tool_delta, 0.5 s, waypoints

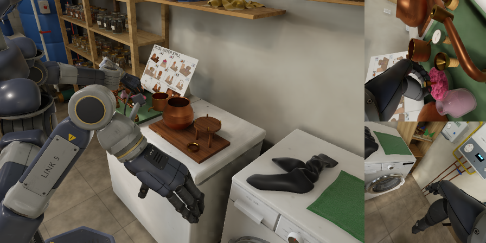R -16 396 340, 4 100 3, 96 -3 -29, 96, tips 15 -12 123, 21 106 124, 4 106 125, -13 107 122, -28 104 102. L -256 650 1360, 24 85 47, -89 0 45, 12, tips 15 -32 124, 23 -59 125, 6 -59 125, -10 -40 61, -21 -40 55. Base. Camera 712, 1 53 85, 100 -2 0

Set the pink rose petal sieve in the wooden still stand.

R500500500 L479499466500500500488t502479492i498511496m500510495r500499497l500500498 B500500500
